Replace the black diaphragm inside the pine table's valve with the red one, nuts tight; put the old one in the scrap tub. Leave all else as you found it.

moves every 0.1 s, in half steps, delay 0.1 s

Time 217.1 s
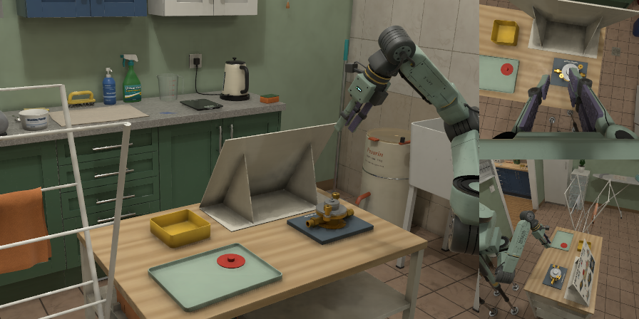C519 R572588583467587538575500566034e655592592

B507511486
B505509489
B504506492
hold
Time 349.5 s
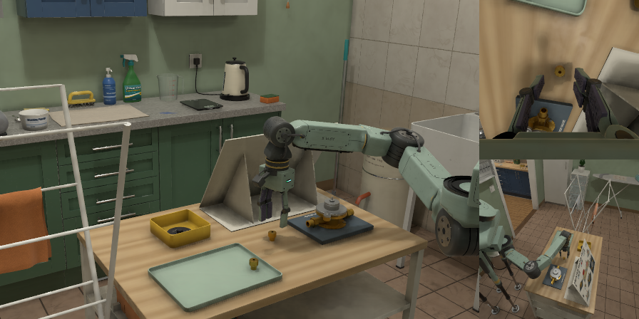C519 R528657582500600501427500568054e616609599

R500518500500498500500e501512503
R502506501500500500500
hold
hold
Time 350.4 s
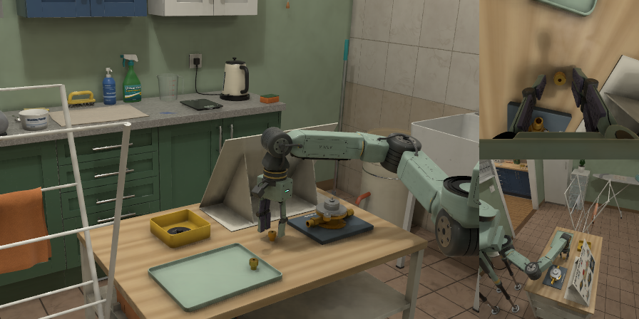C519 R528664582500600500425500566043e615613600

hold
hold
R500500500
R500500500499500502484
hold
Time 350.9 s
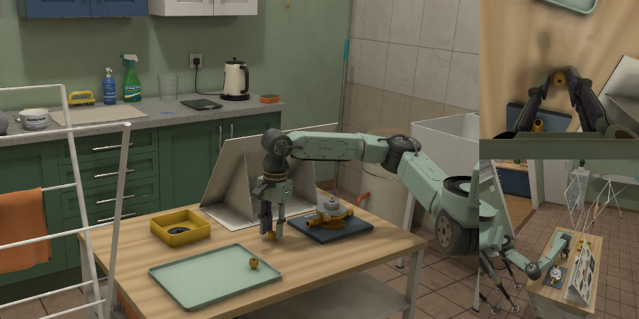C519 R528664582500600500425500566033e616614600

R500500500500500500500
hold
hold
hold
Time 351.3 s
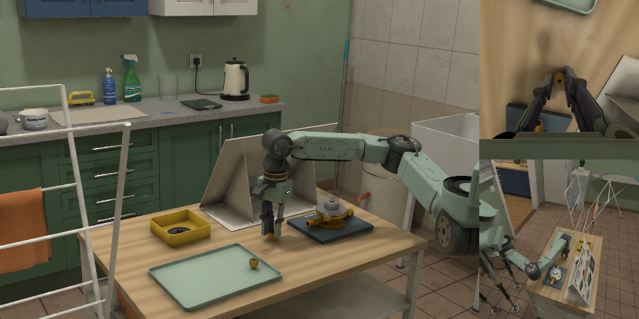C519 R528664582500600500425500566021e616614600

R500498500500500500496
R500486500
R504474501500496500500
R515468505500478500500
R529466509500458500500
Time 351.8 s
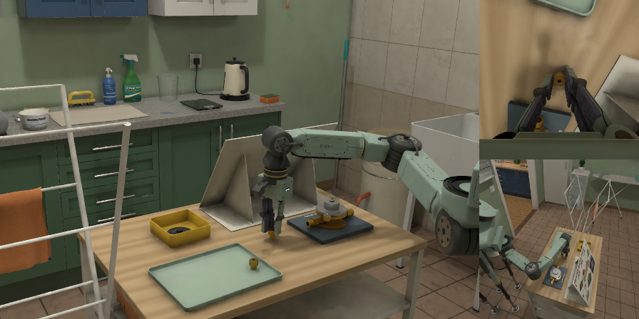C519 R528662582500600500424500565021e616613600

R544462512500438500500e542482501
R558460515500422500500e558468498
R567460520501414498500e566472496
R571460521501408498500e572468492
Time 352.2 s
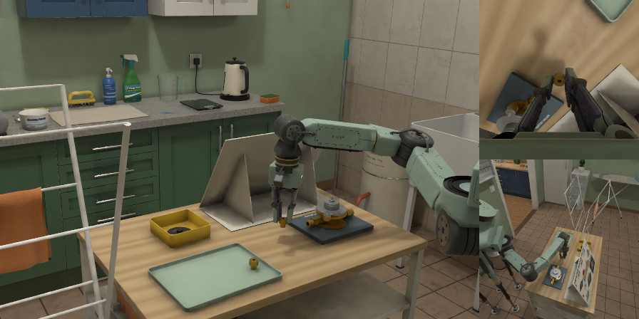C519 R537654584499600500404499528021e625609600

R571460521499406497500e570478491
R573458522499404497500e569476487
R569464520501406498500e563490489
R563468519500412500500e557486485
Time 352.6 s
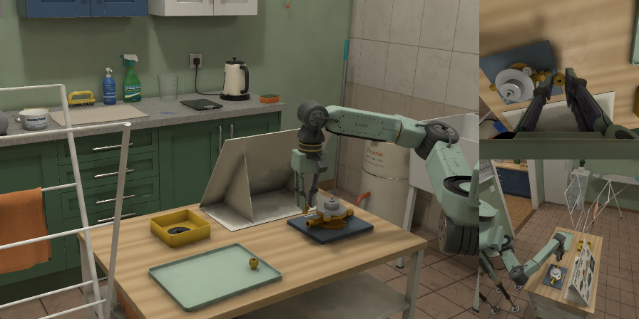C519 R555644590500600500413500451021e644603597

R556480516500418500500e552496488
R548492514501428498500e540512494
R530512510501452498500e527506494
R515526505501474498500e522490490
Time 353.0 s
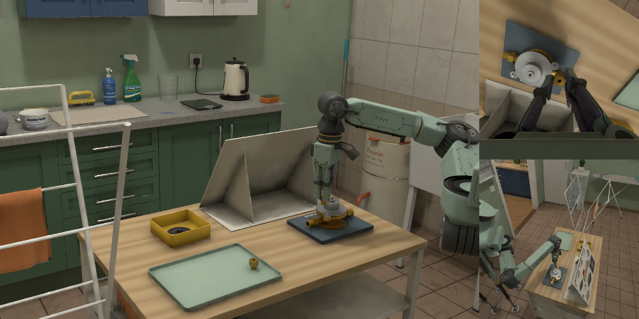C519 R565640592499600500448500414021e652604596

R506524502e513490494
R502516501500498500500e507500498
hold
R500504500
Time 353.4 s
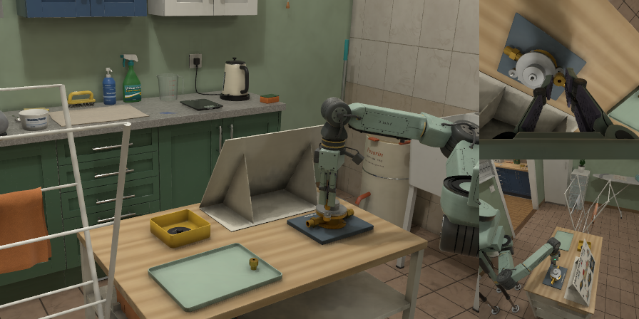C519 R567645593500600500459500409021e655602595

hold
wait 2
R500500500
R500502500
R500506500
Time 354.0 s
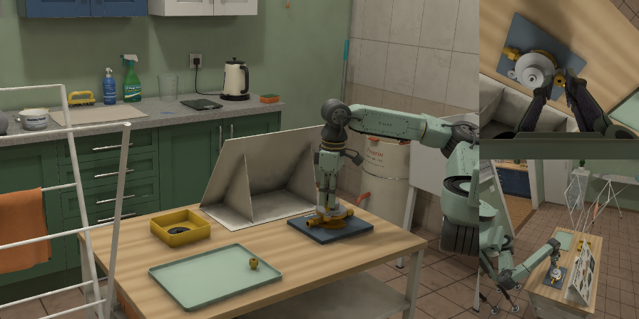C519 R567646593500600500459500409021e655603595

R500510500
R500510500
R500508500
hold
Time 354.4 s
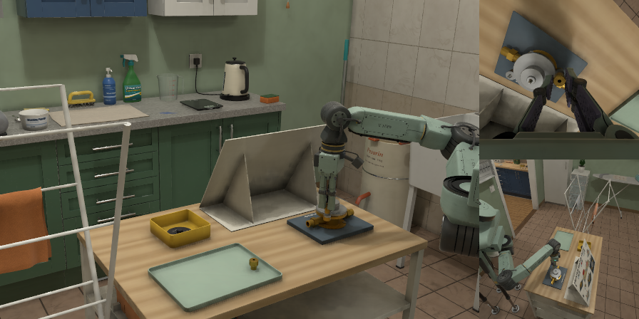C519 R567648593500600500459500409021e656604595

hold
R500502500500546500500
R500502500499594502500
R500502500500614500500e509452480
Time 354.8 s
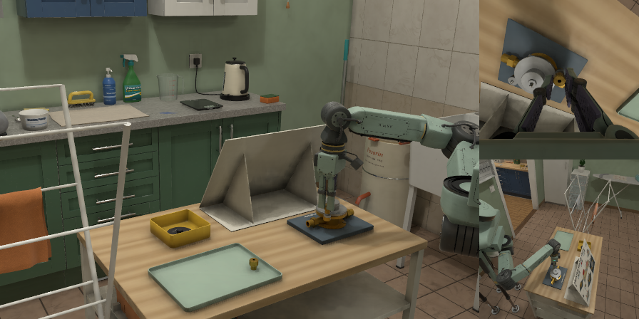C519 R567648593500600500439500421021e656603594

R498502499500614500500e504458482
R500502500500614500500e502486494
R500502500500616500500e499506502
R499502502500614500500e500502500
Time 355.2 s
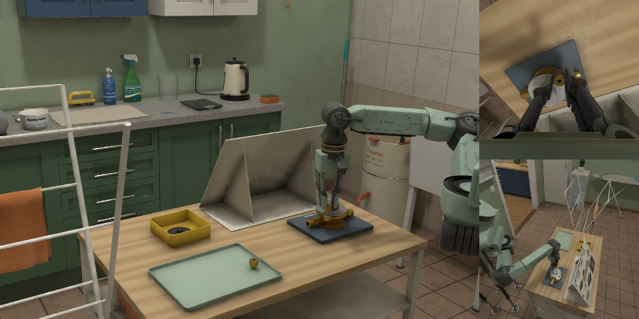C519 R567648593500600500400500494021e657596591

R499502502500612500500e500500500
R499502502500612500500e501494498
R499502502500612500500e501506503
R499502502500612500500e500500500
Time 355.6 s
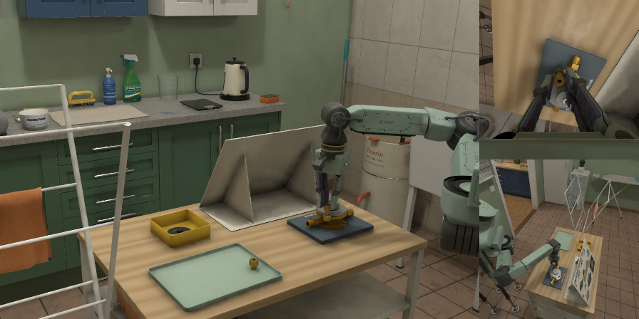C519 R567648593500600500429500570021e657595591

R499502502500616500500e499504502
R499502502500614500500e502500501
R499502502500614500500e501506503
R502502501500614500500e501498498
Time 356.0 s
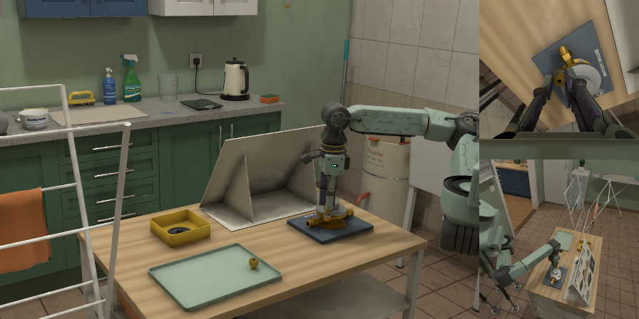C519 R567648593500600500506500600021e657596592

R502502501500612500500e500502500
R502502501500612500500e499504502
R502502501500612500500e499504502
R500502500500614500500e498500499
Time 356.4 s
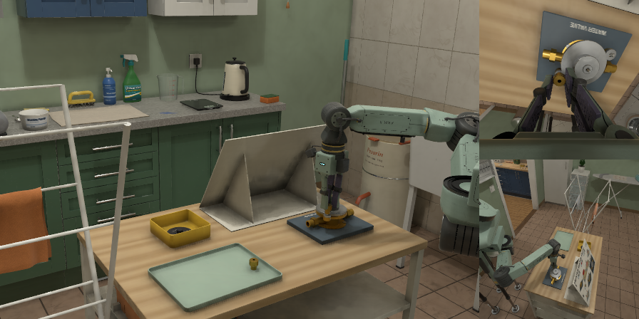C519 R567648593499600500579501562021e657596592

R500502500498612499500e498498499
R500502500498614499500e499506504
R500502500500612500500e500500500
R500502500500612500500e500502500
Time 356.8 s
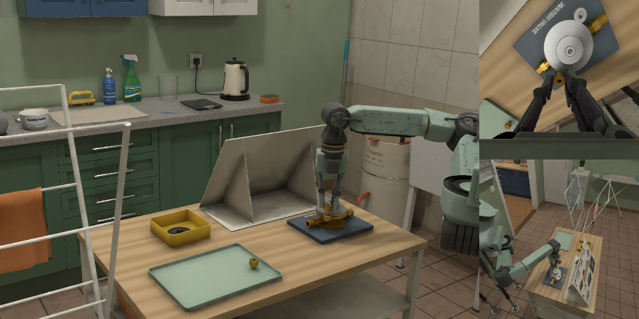C519 R567648593499600500598501482021e657596592

R500502500498612499500e501496498
R500502500498612499500
R501502498500608500500e499490496
R501502498500568500500e498512506
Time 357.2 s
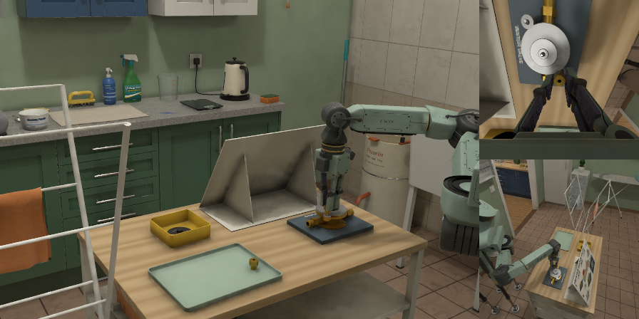C519 R567648593499600500544500410021e657594590

R498502499500522500500
R498502499500504500500
hold
R498502499498500499510
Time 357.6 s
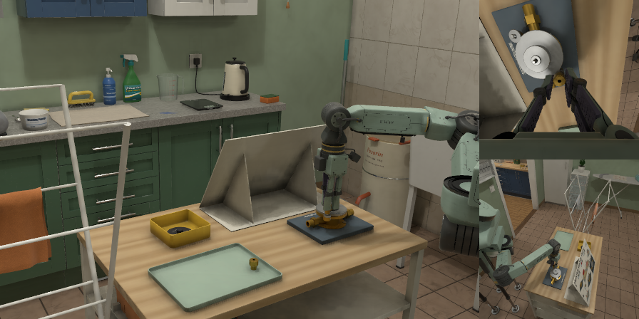C519 R567648593500600500534500406021e657595591

R500502500500500500507
R500502500500498500500
hold
R500498500500492500500
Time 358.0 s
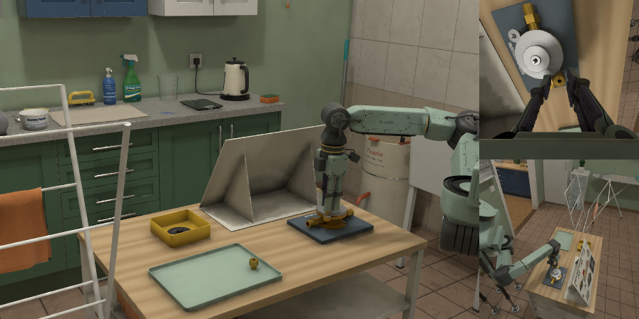C519 R567648593500600500535500406028e657595591

R500498500500452500500
R500500500500406500500
R500500500500386500500
R500500500500380500500e491552520
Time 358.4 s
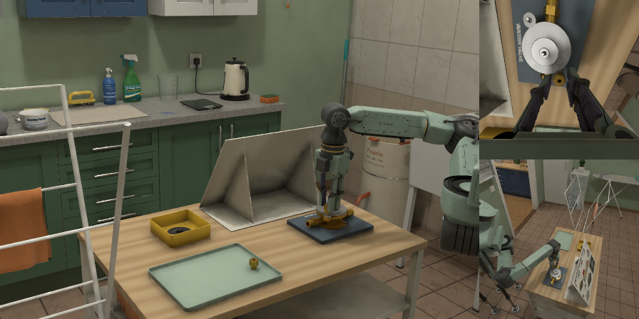C519 R567648593500600500573500432028e657599593

R500500500500380500500e492526510
R500500500500380500500e497510503
R500498500502380501500e501496498
R500500500500380500500e499504502
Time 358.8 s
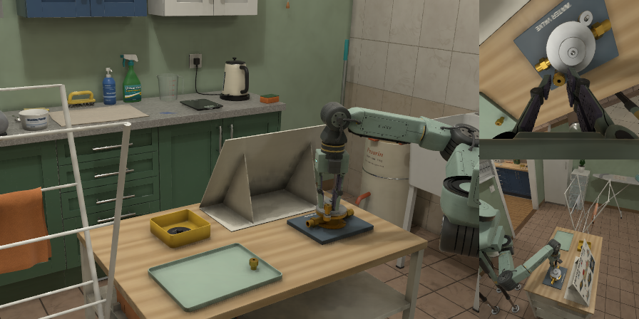C519 R567648593500600500599500514028e656605595

R500500500500380500500e498496499
R498500499500378500500e499502502
R500500500502378501500e501496498
R500500500500380500500e500502500
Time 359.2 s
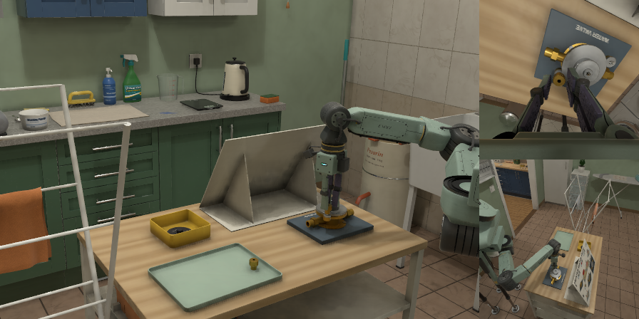C519 R567648593500600500552500586028e655605595

R502500501500378500500e501496498
R500500500500380500500e499504502
R500500500500382500500e503496499
R498500499500380500500e500500500
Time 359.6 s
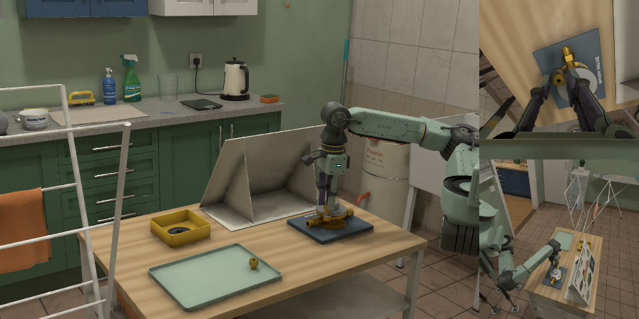C519 R567648593500600500454500589028e655605595

R500498500500382500500e500500500
R500500500500380500500e499504502
R500500500500378500500e503490497
R500500500500382500500e500500500
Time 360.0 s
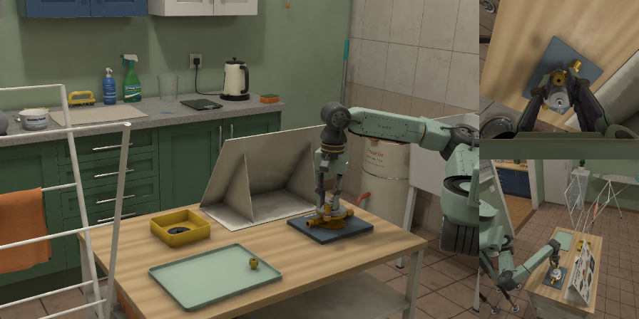C519 R567648593500600500402500521028e656604595

R500498500500380500500e501496498
R500500500500382500500e497504501
R500500500500378500500e501496498
R500500500500386500500
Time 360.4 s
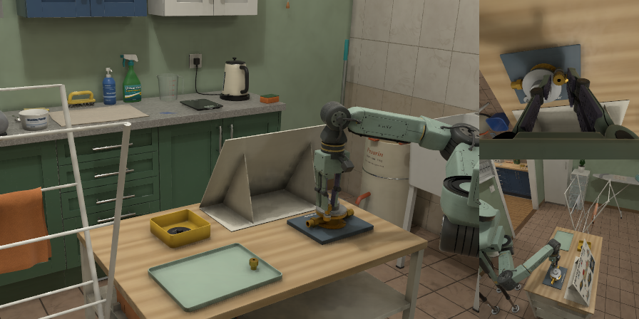C519 R567647593500600500416500446028e655604595

R500498500502430501500e497508503
R500500500500474500500
hold
R500500500500500500500
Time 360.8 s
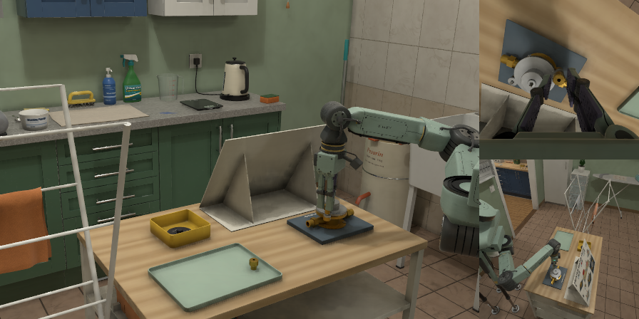C519 R567647593500600500446500416028e655606596

R500500500500500500489
hold
hold
hold
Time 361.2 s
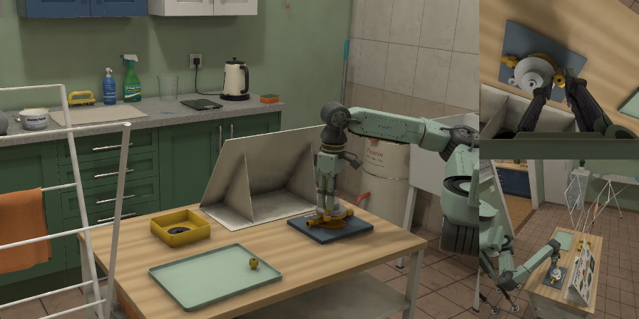C519 R567647593500600500446500416022e655606596

hold
hold
R500500500500508500500
R500500500500550500500
R500500500500596500500
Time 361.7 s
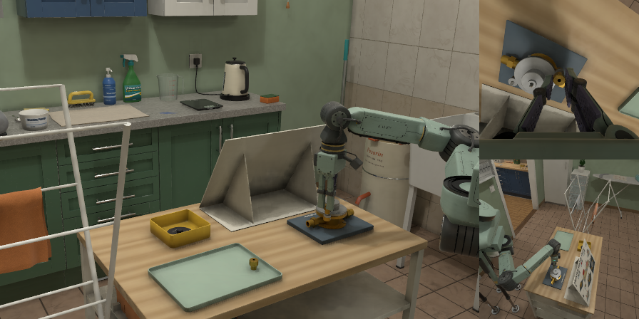C519 R567647593500600500444500417021e655605595

R500500500500614500500e509452480
R500500500500620500500
R500500500500620500500e503478490
R500500500500622500500e501494498
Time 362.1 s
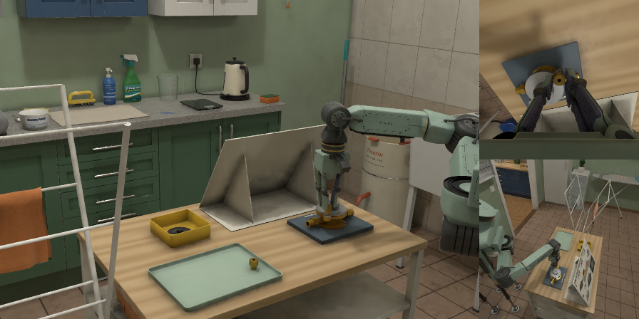C519 R567647593500600500402500480021e657597592

R498500499500620500500e497502501
R498500499500620500500e497506503
R500500500500620500500e500498500
R500500500500620500500e501496498
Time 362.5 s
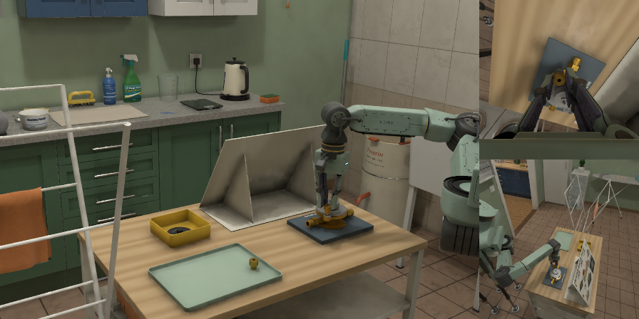C519 R567647593500600500424500565021e657597592

R500500500500622500500e499492496
R499500502500622500500e499504502
R500500500500622500500e500498500
R500500500500622500500e499502502
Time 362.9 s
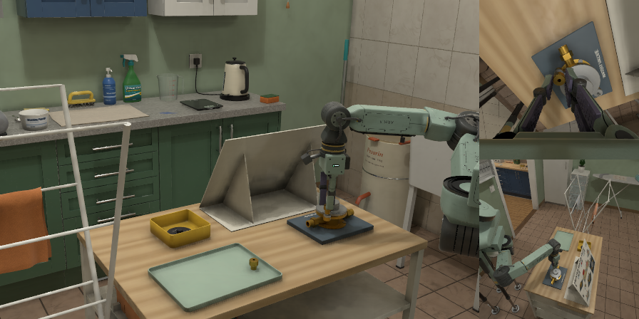C519 R567648593500600500514500599021e657596591

R500500500500620500500e499504502
R499500502500620500500e500500500
R499500502500622500500e497502501
R500500500500622500500e501498498
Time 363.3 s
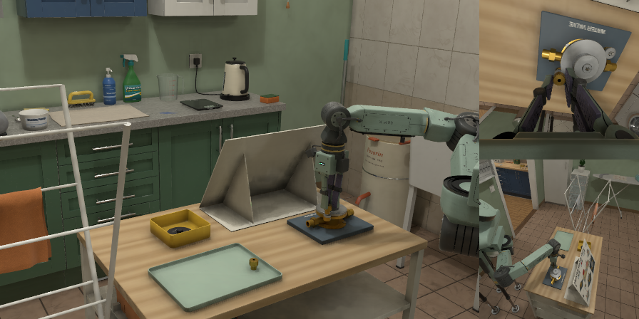C519 R567648593500600500580500560021e657596592

R500500500500620500500e499504502
R500500500500622500500e500500500
R500500500500620500500e500500500
R500500500500622500500e502486492
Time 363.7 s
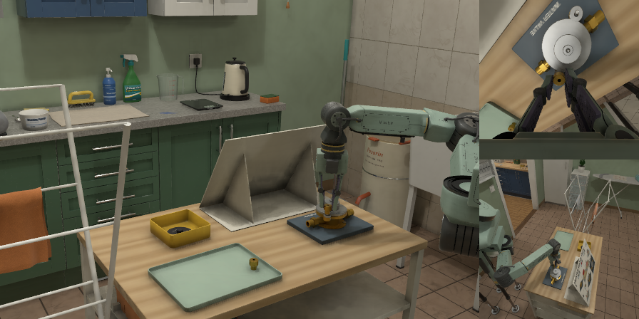C519 R567648593500600500597500476021e657596592

R500500500500622500500e501492496
R500500500500614500500e501490496
R500500500500570500500
R500500500500524500500
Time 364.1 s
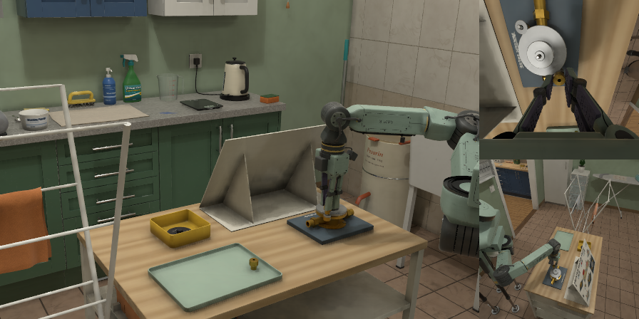C519 R567648593500600500542500409021e657594591

hold
hold
R500500500500500500510
R500500500500500500507
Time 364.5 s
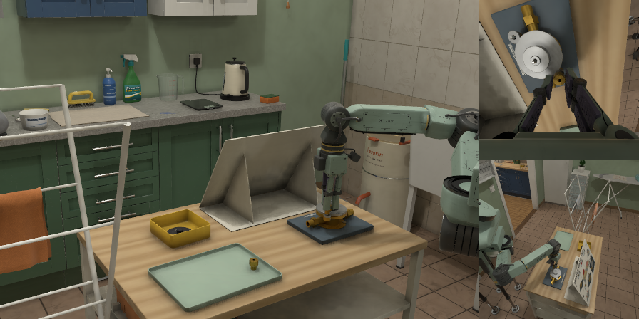C519 R567648593500600500532500405021e657593590

hold
hold
R500500500500492500500
R500500500500450500500
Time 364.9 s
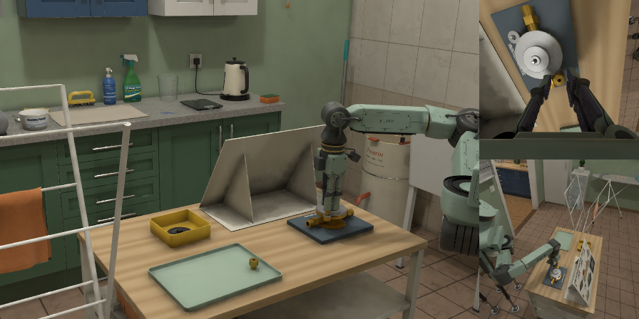C519 R567648593500600500532500405028e657593590

R500500500500406500500
R500500500500384500500
R500500500500380500500e493552521
R500500500500380500500e493536515
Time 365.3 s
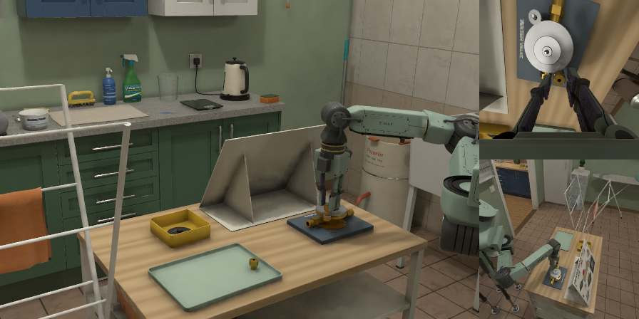C519 R567647593500600500585500448028e656603594

R500502500500380500500e496512505
R500500500500382500500e498498499
R500500500500378500500e500500500
R500500500500382500500e500502500
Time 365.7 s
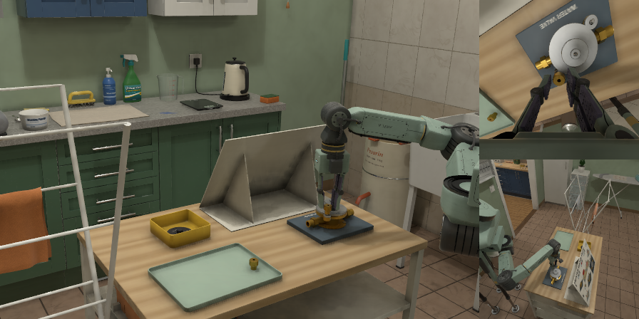C519 R567648593500600500594500534028e656604595

R500500500500380500500e500502500
R500500500500380500500e500500500
R500500500500380500500e502500501
R500500500500378500500e500500500
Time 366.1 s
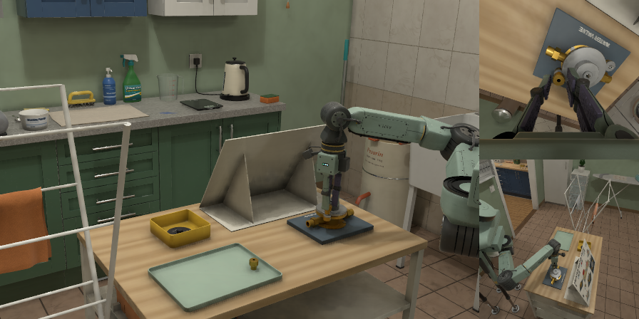C519 R567648593500600500543500590028e656604595

R500500500500380500500e500500500
R500500500500380500500e500500500
R500500500500378500500e500500500
R500500500500378500500e500500500
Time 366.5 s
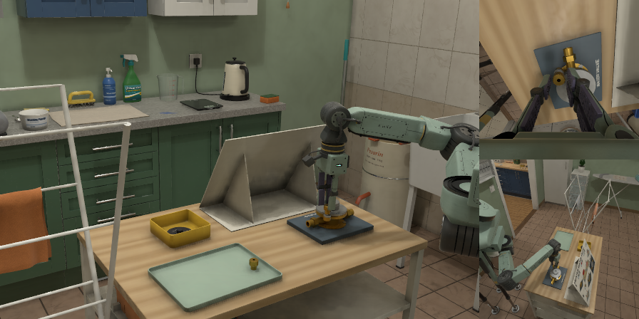C519 R567648593500600500457500590028e655604595

R500498500500378500500e500500500
R500500500500380500500e497502501
R500500500500380500500e497502501
R500500500500382500500e502502501
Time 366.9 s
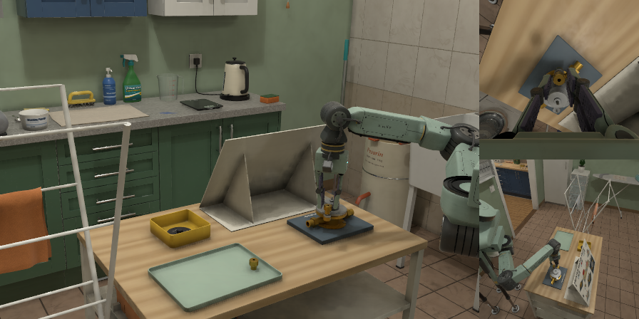C519 R567647593500600500402500521028e655605595

R500500500500382500500e504500499
R500500500500380500500e500500500
R500500500500388500500e501496498
R500500500500430500500
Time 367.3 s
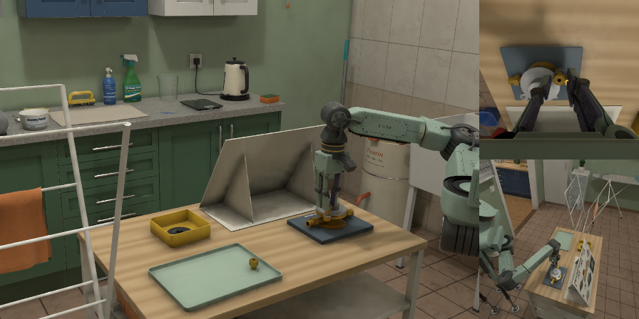C519 R567647593500600500422500437028e655605595

hold
R500500500500496500500
hold
R500500500500500500489
